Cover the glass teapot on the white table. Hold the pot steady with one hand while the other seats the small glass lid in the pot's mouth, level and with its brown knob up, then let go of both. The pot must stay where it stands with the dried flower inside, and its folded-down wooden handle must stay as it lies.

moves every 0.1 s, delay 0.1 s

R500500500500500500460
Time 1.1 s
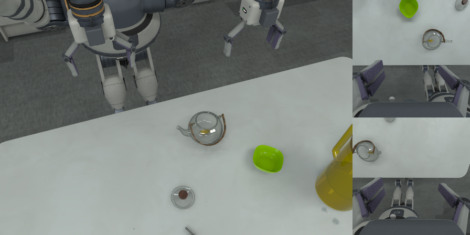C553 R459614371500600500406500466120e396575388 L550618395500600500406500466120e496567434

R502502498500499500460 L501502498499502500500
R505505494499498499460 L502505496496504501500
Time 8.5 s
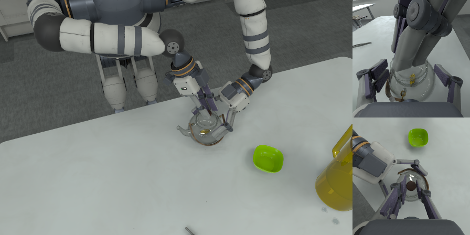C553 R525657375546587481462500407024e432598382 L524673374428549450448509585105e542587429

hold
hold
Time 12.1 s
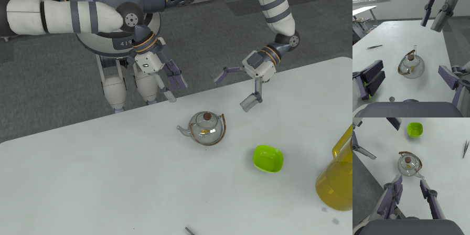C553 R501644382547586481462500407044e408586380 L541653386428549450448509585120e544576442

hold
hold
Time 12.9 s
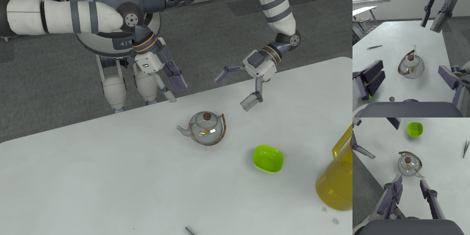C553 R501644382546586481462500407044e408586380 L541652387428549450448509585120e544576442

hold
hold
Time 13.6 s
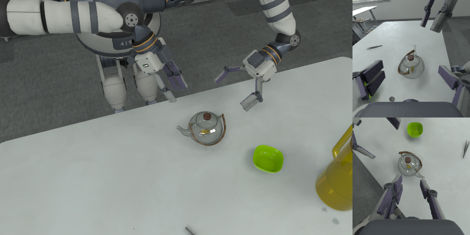C553 R501644382546586481462500407044e408586380 L541652387428549450448509585120e544576442

done
